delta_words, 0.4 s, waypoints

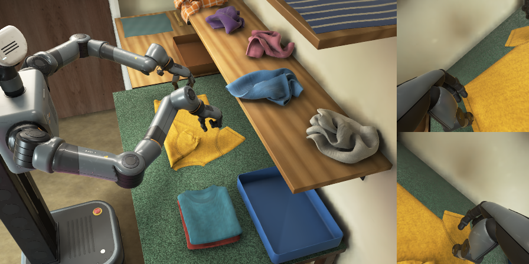R 35 991 1095, 3 100 1, 96 -3 29, 17, tips 17 23 124, 26 70 125, 6 44 75, -13 40 67. L -84 994 1363, 3 100 0, -98 3 -21, 31, tips 17 -23 123, 26 -71 125, 6 -71 124, -15 -71 121. Base. Camera 1070, -1 68 73, 100 2 0

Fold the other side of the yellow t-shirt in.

R right 5 down 4 away 2 tipaway 0 close 1t500500500i500501500m500500499r500500500 L right 5 down 4 away 2 tipaway 0 close 1t500500500i500500500m500499500r500499500 B560500500
